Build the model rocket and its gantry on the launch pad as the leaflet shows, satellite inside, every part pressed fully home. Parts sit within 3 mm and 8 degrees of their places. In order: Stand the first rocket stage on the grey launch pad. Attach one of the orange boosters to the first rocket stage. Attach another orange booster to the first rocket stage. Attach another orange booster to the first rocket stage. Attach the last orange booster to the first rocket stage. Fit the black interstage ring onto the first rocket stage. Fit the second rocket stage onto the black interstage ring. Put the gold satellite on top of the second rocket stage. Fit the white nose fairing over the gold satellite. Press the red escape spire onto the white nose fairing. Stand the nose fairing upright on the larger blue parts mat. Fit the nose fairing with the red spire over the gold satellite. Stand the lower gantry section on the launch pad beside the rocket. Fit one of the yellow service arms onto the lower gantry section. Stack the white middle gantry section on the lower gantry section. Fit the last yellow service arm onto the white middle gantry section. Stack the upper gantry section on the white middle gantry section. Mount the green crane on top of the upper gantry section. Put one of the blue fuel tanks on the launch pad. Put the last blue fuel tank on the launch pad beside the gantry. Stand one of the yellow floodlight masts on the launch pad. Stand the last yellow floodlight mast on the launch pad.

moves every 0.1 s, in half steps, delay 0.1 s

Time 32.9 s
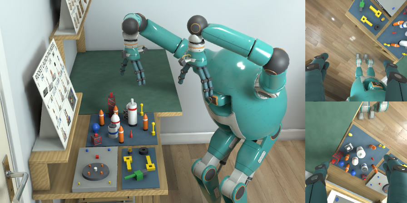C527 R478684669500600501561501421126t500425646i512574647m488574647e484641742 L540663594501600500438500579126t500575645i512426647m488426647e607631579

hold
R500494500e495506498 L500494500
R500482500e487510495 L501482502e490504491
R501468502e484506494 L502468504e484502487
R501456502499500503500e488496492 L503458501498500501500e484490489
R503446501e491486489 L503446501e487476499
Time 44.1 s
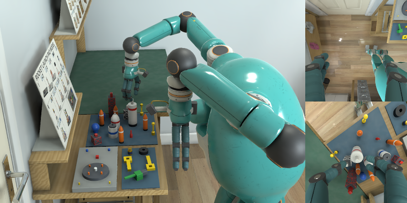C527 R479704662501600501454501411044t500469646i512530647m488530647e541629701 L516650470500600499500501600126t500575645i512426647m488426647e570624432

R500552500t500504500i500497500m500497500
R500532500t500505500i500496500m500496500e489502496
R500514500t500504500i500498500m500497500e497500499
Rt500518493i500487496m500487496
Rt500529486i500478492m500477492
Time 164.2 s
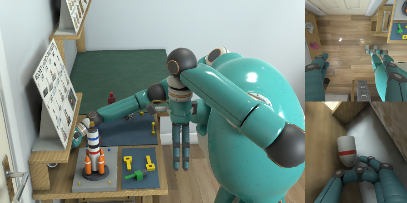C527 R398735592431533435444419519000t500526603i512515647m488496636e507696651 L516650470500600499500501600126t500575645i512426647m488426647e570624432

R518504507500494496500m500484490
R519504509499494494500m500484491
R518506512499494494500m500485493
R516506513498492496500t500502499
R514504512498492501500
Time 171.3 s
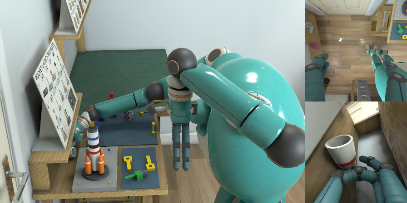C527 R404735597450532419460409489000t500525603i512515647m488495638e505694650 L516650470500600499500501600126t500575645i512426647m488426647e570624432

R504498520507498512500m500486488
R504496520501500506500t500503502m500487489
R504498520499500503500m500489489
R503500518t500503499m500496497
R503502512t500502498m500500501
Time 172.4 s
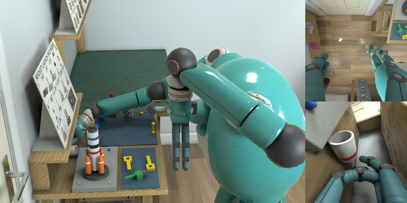C527 R406734604448531420467407486000t500527602i512515647m488498637e507695655 L515650470500600499500501600126t500575645i512426647m488426647e570624432

R535494535515508515500t500501503
R538492533522504516500
R538494527527498517500
R536496517531494515500e526474556
R532496512532492512500t500501502
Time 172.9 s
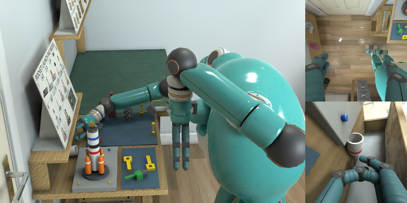C527 R415733612440537429480407469000t500527603i512515647m488498638e520698672 L516650470500600499500501600126t500575645i512426647m488426647e570624432

R530494509532490512500t500501501
R527492506532492514500
R520492502534494514500t500501502
R517490499533496512500t500501503
R517490495533498512500
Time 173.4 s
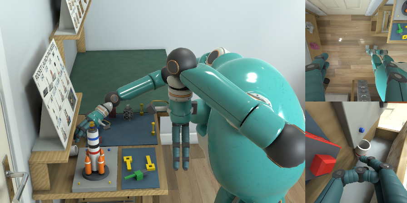C527 R422731614439550439494420441000t500527602i512515647m488499638e522686683 L516650470500600499500501600126t500575645i512426647m488426647e570624432

R518490490534500509500
R514490487535502506500e499500498
R511490484537504506500e497518488
R507490482537506504500
R506488478536506502500t500501502
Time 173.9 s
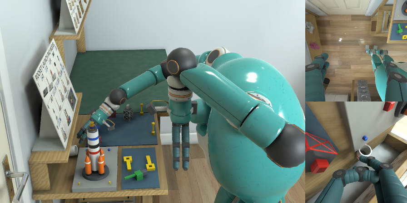C527 R426729612434562458499443418000t500527603i512515647m488499638e521680685 L516650470500600499500501600126t500575645i512426647m488426647e570624432

R506486473538506501500
R508488468537508499500
R507490466535508496500
R506488465534508494500
R507488466534506494500
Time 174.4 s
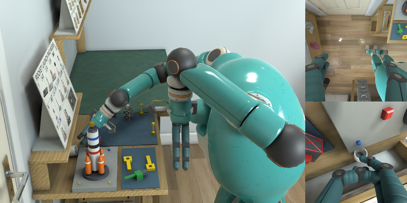C527 R428726605433572485493473404000t500528602i512516647m488499638e512681676 L516650470500600499500501600126t500575645i512426647m488426647e570624432

R505490472528506494500
R504492479520504496500
R502496490510502498500
hold
hold
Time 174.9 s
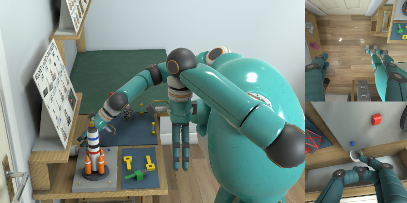C527 R429724600435576501489492401000t500527603i512516647m488499638e503679665 L515650470500600499500501600126t500575645i512426647m488426647e570624432

hold
Rt500496513i500511500m500509507
Rt500484528i500515500m500521508
Rt500479530i500516500m500520507
Rt500480526i500515499m500518503
Rt500477519i500510500m500517502
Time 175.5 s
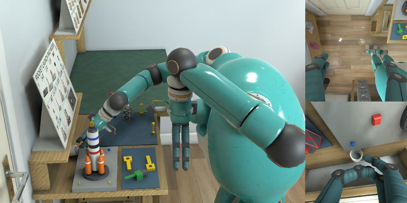C527 R429724600435576501489492401000t500521619i512528647m488513645e503679665 L516650470500600499500501600126t500575645i512426647m488426647e570624432

Rt500476513m500517501
Rt500478509m500515500
Rt500484502i500501500
Rt500486500
Rt500484500
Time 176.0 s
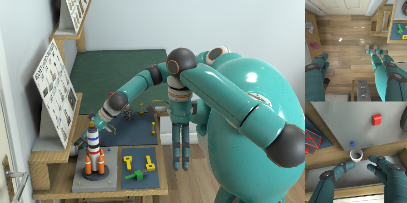C527 R429724600435576501489492401032t500487642i512537647m488535647e503679665 L516650470500600499500501600126t500575645i512426647m488426647e570624432

Rt500477505m500501500
Rt500482505
Rt500489503i500499500
R496506500500502500500
R489510500
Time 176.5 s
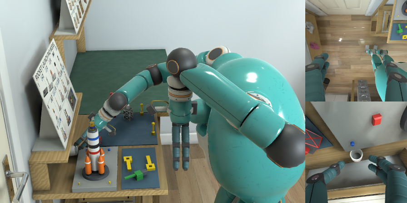C527 R429724600435576501489492401058t500463646i512538647m488537647e503679665 L516650470500600499500501600126t500575645i512426647m488426647e570624432

R487514501
R487514501498500501500
R489514500
R491510500
hold
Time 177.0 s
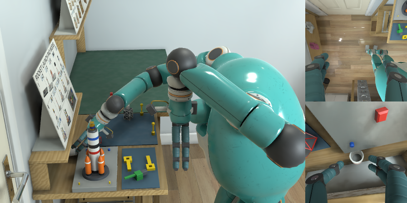C527 R426727600435576501488491401058t500462645i512537647m488537647e503680663 L516650470500600499500501600126t500575645i512426647m488426647e570624432

hold
hold
R494508501
R487516501
R482522499
R478522501
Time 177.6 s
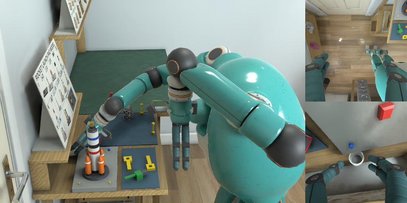C527 R424730600435576501488491401058t500462645i512537647m488537647e503681662 L516650470500600499500501600126t500575645i512426647m488426647e570624432

R481520502
R487516501
R492512501
R496506500
hold
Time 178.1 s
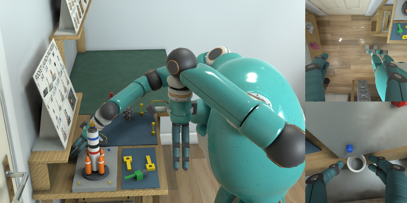C527 R420734600435576501488491401058t500462645i512537647m488537647e502683659 L516650470500600499500501600126t500575645i512426647m488426647e570624432

hold
Rt500504500i500496500m500496500
Rt500512500i500488500m500488500
Rt500512500i500488500m500488500
Rt500505500i500497500m500496500
Rt500507499i500494499m500495499
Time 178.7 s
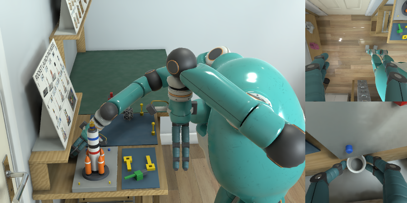C527 R419735600435576501488491401038t500472646i512527647m488527647e502683659 L516650470500600499500501600126t500575645i512426647m488426647e570624432

Rt500514496i500488497m500489497
Rt500522493i500482495m500483495
Rt500521492i500483495m500483495
Rt500521492i500483495m500483495
Rt500520493m500484496
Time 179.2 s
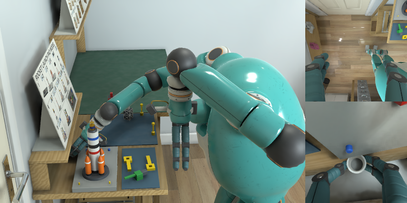C527 R419735600434576501488491401033t500475645i512525647m488525646e502683659 L516650470500600499500501600126t500575645i512426647m488426647e570624432

Rt500519493i500484495
hold
Rt500518494m500485496
Ri500485496
R503494501501502502500
R504486500502502504500t500517494
R506480499501500506500
R506478499501500506500
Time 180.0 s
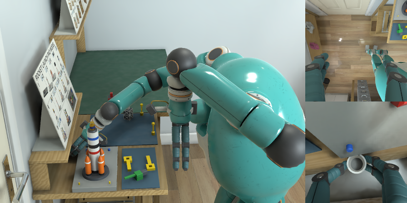C527 R420733600434575502487491401033t500475645i512525647m488525646e502683659 L515650470500600499500501600126t500575645i512426647m488426647e570624432

R516478502501500506500
R525474502500502504500
R538476501499504503500
R548476501499506498500
R564476501499514492500
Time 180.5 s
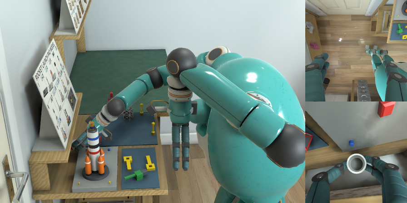C527 R426727600430571503486490401033t500475645i512525647m488525646e504682663 L515650470500600499500501600126t500575645i512426647m488426647e570624432

R574474505500524489500
R571478508499532492500e496500495
R561484511498536496500
R555490516499536498500i500486496m500486496
R551492517499536498500
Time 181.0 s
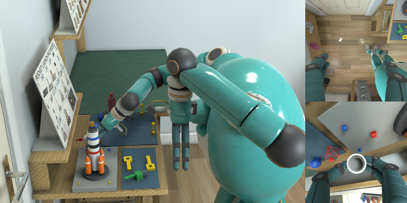C527 R443721603437576516464490407033t500475645i512525647m488525646e504682664 L516650470500600499500501600126t500575645i512426647m488426647e570624432

R546494520500538500500
R539496520500538500500e496510480
R534498518500538500500e484480487
R530498520500538500500e467436495
R528500525500536500500e464416498
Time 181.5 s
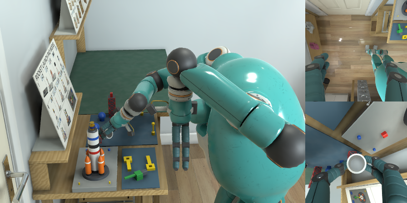C527 R455719608446576536435490425033t500475645i512525647m488525646e503684660 L516650470500600499500501600126t500575645i512426647m488426647e570624432

R528500529500538500500e471422497
R528502529500538500500e481438495
R523502529500538500500e485450496
R521502532498538501500e490460498
R521506532498538501500e494470501
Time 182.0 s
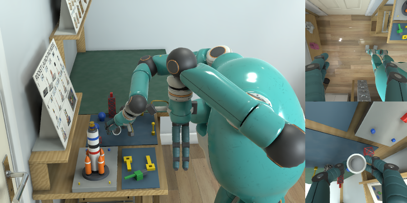C527 R463720616460575553414489451033t500475645i512525647m488525646e496665659 L516650470500600499500501600126t500575645i512426647m488426647e570624432

R518506531500536500500e496478502
R515512530500536500500e498488501
R513522529500536500500e500494500
R510530528500536500500e498496496
R506536524500528500500e497496493
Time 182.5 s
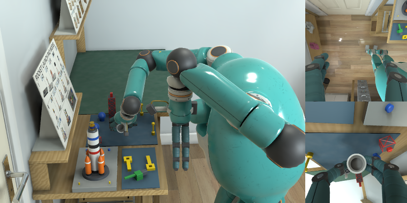C527 R468723625480575563402488483033t500475645i512525647m488525646e495660659 L516650470500600499500501600126t500575645i512426647m488426647e570624432

R502534514500520500500e494496492
R501520506501510502500e497496493
hold
hold
hold
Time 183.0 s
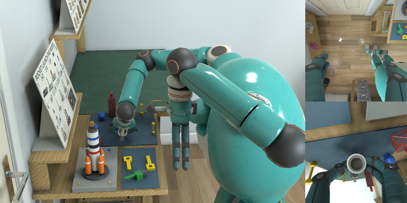C527 R469729629490574566401487499033t500475645i512525647m488525646e494659658 L515650470500600499500501600126t500575645i512426647m488426647e570624432

R500504500
R500510500e497494497
R500514500e495490493
R500514500e497492493
R499512498498500501500e497492493
